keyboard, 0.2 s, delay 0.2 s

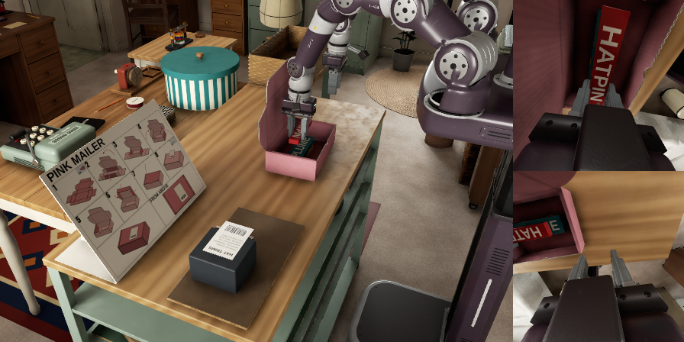R 258 647 1466, -1 100 1, 36 0 93, 44. L 125 723 1284, -1 100 0, 93 1 -37, 31. Base. Camera 1689, 0 56 83, 100 0 0

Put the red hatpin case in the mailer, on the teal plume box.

L> d1 f24 x3
